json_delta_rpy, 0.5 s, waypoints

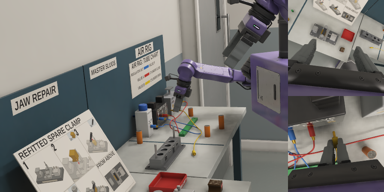R 359 -533 64, 27 -16 -95, -51 -86 0, 12. L 428 418 454, 56 -25 -79, -31 -95 9, 94. Base. Camera 844 1545 653, -15 -96 -23, -98 18 -8

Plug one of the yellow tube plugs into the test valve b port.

{"right": {"position": {"x": 29.7, "y": -15.5, "z": -10.0}, "rotation": {"roll": 0.1, "pitch": -0.1, "yaw": 0.1}, "grip": 0.00}, "left": {"position": {"x": 0.5, "y": 0.4, "z": 0.2}}}
